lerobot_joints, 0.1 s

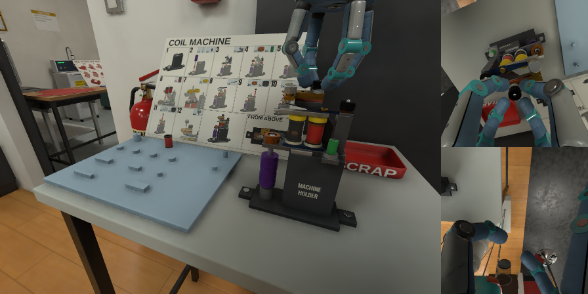R joints 117 73 -96 112 -61 84 11, 403 -251 252, 0 0 -100, -69 -73 0, 27, tips 0 -20 111, 94 0 110, 0 20 111, -94 0 110. L joints 95 26 -66 81 -85 98 -169, 456 17 188, -1 0 -100, -43 90 0, 22, tips 0 17 123, 18 0 123, 0 -18 123, -18 0 123. Torso joints 464. Base. Head 22 24. Camera 162 35 212, 85 34 -41, 37 -93 0
{"right_j1.pos": 116.9, "right_j2.pos": 72.8, "right_j3.pos": -96.3, "right_j4.pos": 111.6, "right_j5.pos": -61.4, "right_j6.pos": 84.3, "right_j7.pos": 10.6, "right_grip.pos": 21, "right_thumb_x.pos": 0.0, "right_thumb_y.pos": -20.0, "right_thumb_z.pos": 111.4, "right_index_x.pos": 94.5, "right_index_y.pos": 0.0, "right_index_z.pos": 110.1, "right_middle_x.pos": 0.0, "right_middle_y.pos": 19.9, "right_middle_z.pos": 111.4, "right_ring_x.pos": -94.4, "right_ring_y.pos": 0.0, "right_ring_z.pos": 110.2, "left_j1.pos": 94.5, "left_j2.pos": 25.8, "left_j3.pos": -65.8, "left_j4.pos": 81.2, "left_j5.pos": -84.7, "left_j6.pos": 98.4, "left_j7.pos": -169.5, "left_grip.pos": 17, "left_thumb_x.pos": 0.0, "left_thumb_y.pos": 17.4, "left_thumb_z.pos": 123.0, "left_index_x.pos": 17.6, "left_index_y.pos": 0.0, "left_index_z.pos": 123.4, "left_middle_x.pos": 0.0, "left_middle_y.pos": -17.6, "left_middle_z.pos": 123.1, "left_ring_x.pos": -17.8, "left_ring_y.pos": 0.0, "left_ring_z.pos": 123.4, "t1.pos": 464.4, "forward.pos": 0.0, "left.pos": 0.0, "turn_left.pos": 0.0, "pan.pos": 22.0, "tilt.pos": 24.1}

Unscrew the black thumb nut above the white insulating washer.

{"right_j1.pos": 116.9, "right_j2.pos": 72.9, "right_j3.pos": -96.3, "right_j4.pos": 111.6, "right_j5.pos": -61.5, "right_j6.pos": 84.3, "right_j7.pos": 10.6, "right_grip.pos": 21, "right_thumb_x.pos": 0.0, "right_thumb_y.pos": -19.9, "right_thumb_z.pos": 111.4, "right_index_x.pos": 97.1, "right_index_y.pos": 0.0, "right_index_z.pos": 107.5, "right_middle_x.pos": 0.0, "right_middle_y.pos": 19.5, "right_middle_z.pos": 111.2, "right_ring_x.pos": -96.4, "right_ring_y.pos": 0.0, "right_ring_z.pos": 108.4, "left_j1.pos": 94.5, "left_j2.pos": 25.8, "left_j3.pos": -65.8, "left_j4.pos": 81.2, "left_j5.pos": -84.7, "left_j6.pos": 98.4, "left_j7.pos": -169.4, "left_grip.pos": 13, "left_thumb_x.pos": 0.0, "left_thumb_y.pos": 13.4, "left_thumb_z.pos": 123.0, "left_index_x.pos": 12.6, "left_index_y.pos": 0.0, "left_index_z.pos": 123.4, "left_middle_x.pos": 0.0, "left_middle_y.pos": -13.6, "left_middle_z.pos": 123.1, "left_ring_x.pos": -12.8, "left_ring_y.pos": 0.0, "left_ring_z.pos": 123.4, "t1.pos": 464.3, "forward.pos": 0.1, "left.pos": 0.0, "turn_left.pos": 0.0, "pan.pos": 22.0, "tilt.pos": 24.0}
